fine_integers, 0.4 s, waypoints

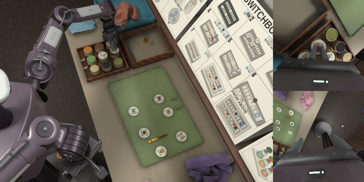R 334 -80 491, 0 0 -100, -48 -88 0, 110. L 267 700 84, 19 -26 -95, -29 -94 20, 13. Base. Camera 503 -262 1327, -5 48 -87, 99 12 1
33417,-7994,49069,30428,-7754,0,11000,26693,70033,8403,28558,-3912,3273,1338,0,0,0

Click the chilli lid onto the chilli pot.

33410,-7987,49071,30429,-7753,0,11000,26195,69111,7314,30005,-4445,3809,0,3,-3,1
